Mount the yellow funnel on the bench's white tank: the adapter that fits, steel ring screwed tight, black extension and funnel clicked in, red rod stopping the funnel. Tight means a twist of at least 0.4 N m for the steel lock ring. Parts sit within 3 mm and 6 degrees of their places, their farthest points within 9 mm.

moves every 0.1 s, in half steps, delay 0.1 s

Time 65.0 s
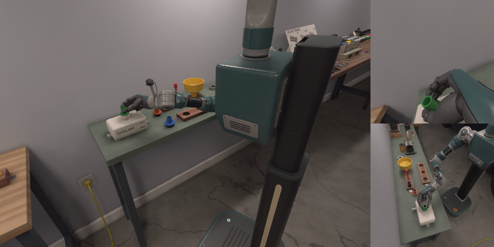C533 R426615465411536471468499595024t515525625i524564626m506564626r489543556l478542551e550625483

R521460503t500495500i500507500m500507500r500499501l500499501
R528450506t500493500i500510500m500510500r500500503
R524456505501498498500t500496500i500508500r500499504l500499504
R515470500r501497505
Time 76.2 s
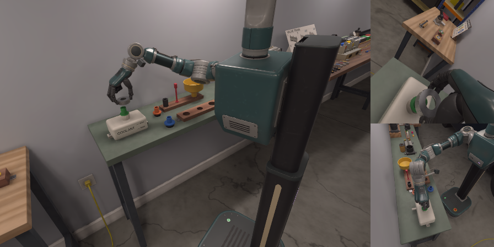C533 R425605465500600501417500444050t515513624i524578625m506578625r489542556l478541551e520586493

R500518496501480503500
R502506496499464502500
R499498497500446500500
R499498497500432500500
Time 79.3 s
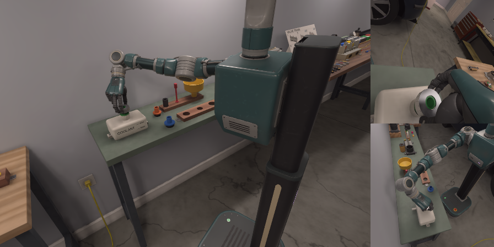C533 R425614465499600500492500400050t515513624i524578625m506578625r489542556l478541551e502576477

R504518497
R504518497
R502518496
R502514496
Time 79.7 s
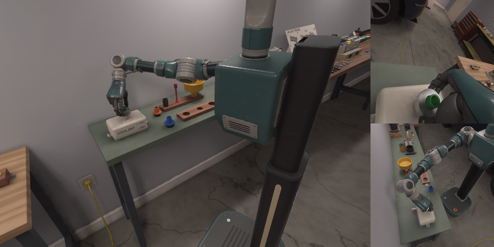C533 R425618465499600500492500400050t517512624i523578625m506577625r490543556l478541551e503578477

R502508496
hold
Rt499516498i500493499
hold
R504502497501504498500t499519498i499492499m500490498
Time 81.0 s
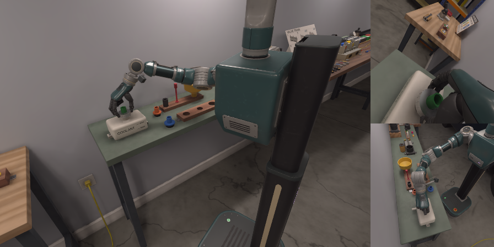C533 R425620465500600501411500454049t514514624i524577625m507578625r490543556l478541551e521593491

R504504497498610499500
R504504497501612498500
R504504497501612498500
R504504497501614498500
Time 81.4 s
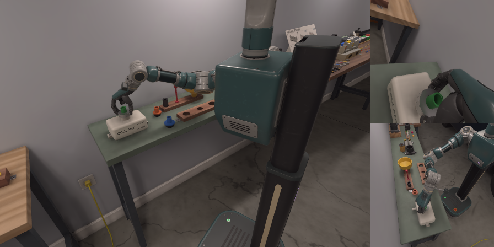C533 R425620465500600500405500532049t515514624i524578625m507578625r490543556l478541551e522598489

R504504497501614498500t504529494m499482495
R504506497500612496500e433486425
R503506495500598496500e441464442
R503504495502578496500e453450463
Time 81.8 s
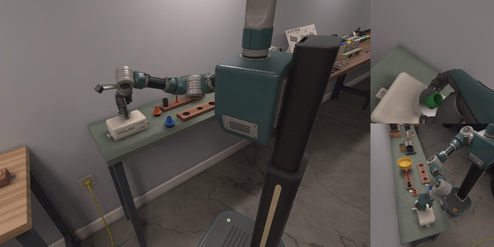C533 R425620465500600500458501591049t516514624i524578625m506578625r490543556l478541551e510597476

R504504495501548498500e470462479
R504504495501522498500
hold
hold
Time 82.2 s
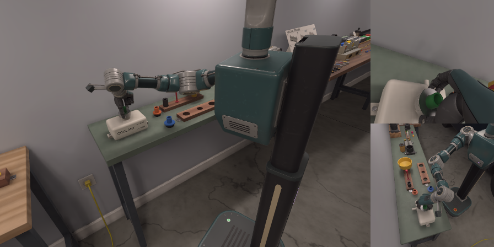C533 R425620465501600501486499599049t517514624i524578625m506578625r490543556l478541551e503590471

R503504495498498499500t500520497i499490499m500489498e500496504
R503504495498496499500t500505500i500498500m500497500e500490509
R503504495498496499500t500499500i500501500m500501500e502490510
R502504496500492500500t500499500i500501500m500501500e505490513
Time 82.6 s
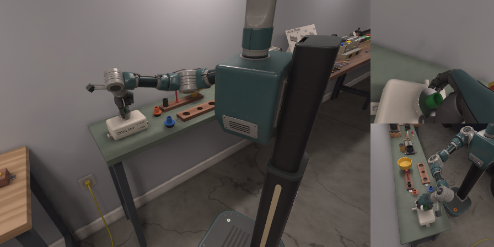C533 R425620465501600500484500599051t517513624i524579625m506579625r490543556l478541551e503589472

R501504498500472500500t500498500i500501500m500501500e514482535
R501502498500450500500t500498500i500501500m500502500
R503500499498426499500t499494500i500506500m500506500r500499502l500499501e545494565
R502498496498406499500i500507500m500508500r500500504l500499504
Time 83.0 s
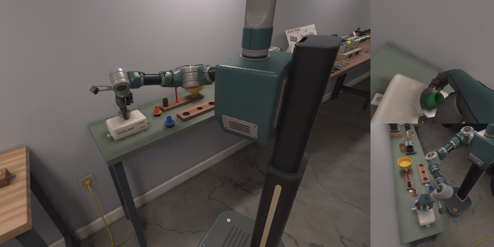C533 R425621465501600501459500591056t517511624i524581625m506581625r490543556l478541551e507586478

R503496499499396502500t499496500i500504500m500505500r500498505l500499503
R501498498499394502500t499499500r500499503l501499505
R501498498499396502500r500497504l501499504
R499498497499396502500t499501500l501499504
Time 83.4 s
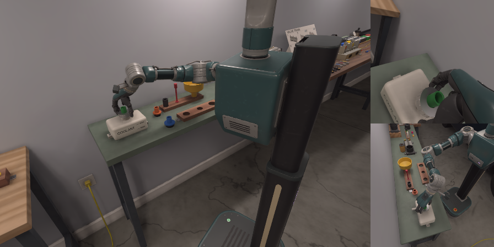C533 R425621465501600501408501538066t516506624i524587626m506587625r490541561l478540556e519586492

R501498498499400502500r500499503
R500498500499404502500
R498496499499404502500r500501501
R499496497499404502500r500501501
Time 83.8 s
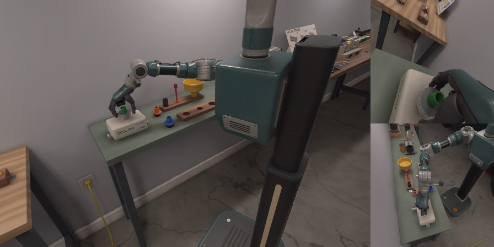C533 R425621465501600502406501467065t515507624i524587626m506587625r490540565l479539559e524586497

R499498497499402502500
R500500496499398502500r500500501e440476454
R500498496499408502500t500505500i500495500m500495500
R502496496499426502500
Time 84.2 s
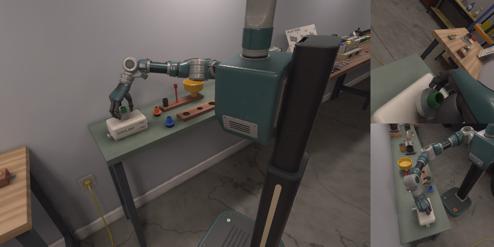C533 R425621465499600501451500413065t515507624i524586626m506587625r490540566l479539559e516583491

R502498496500454500500i500495500m500495500
Rt500504500i500495500m500495500
Rt500499500i500495500m501495500
R503500499502504501500i500495500m501495500
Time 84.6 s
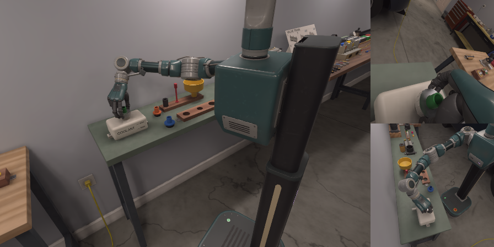C533 R425620465499600500477500403054t515511625i524580626m506580625r490540566l479539559e507578483

R501500498500520500500t500501500i499499500m501500500
R503500499500542500500t500513499i499495499m500495499r500500499l500500499
R503500499500566500500t501524496i499490498m499490497r500500497l501500497e554524550
R503500499501584498500t502529494i499485497m499486496
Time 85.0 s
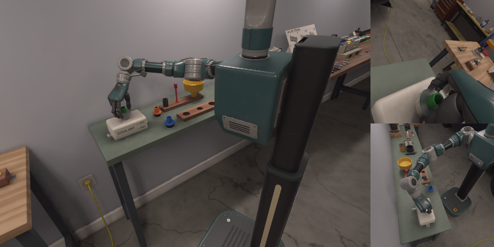C533 R425620465499600500457500410051t514513624i524578625m507579625r490540565l479539559e511581487

R503500499500594500500t503527495r500500497l501501497
R501500498500594500500t503528494i498483497m499483496r500500497
R501500498500594500500l500500498e528508520
R501500498501594498500t504528494r500500497l500500498
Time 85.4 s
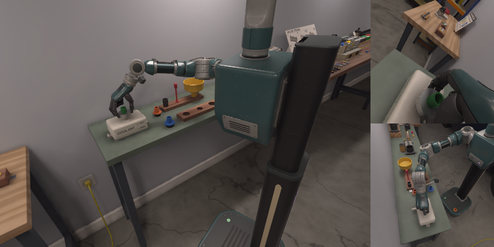C533 R425621465500600501410500456049t514514624i524578625m506579625r490540561l479540555e523584497

R503500499501596498500
R503502499501600498500r500501497l500501498
R504502497503604499500
R504502497503606499500
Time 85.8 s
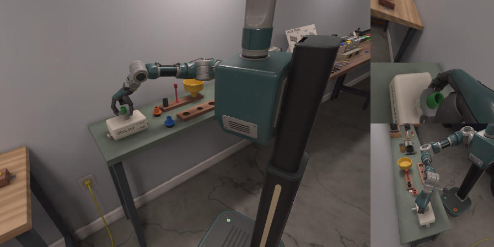C533 R425621465500600500403500525049t515514624i524578625m506578625r490540558l479540553e523585497

R504502497501606498500t502528494r500501499l500501499
R504502497502606496500
R502502496502604496500e434494423
R502502496502588496500t501529494r499501499l500501499e444480434
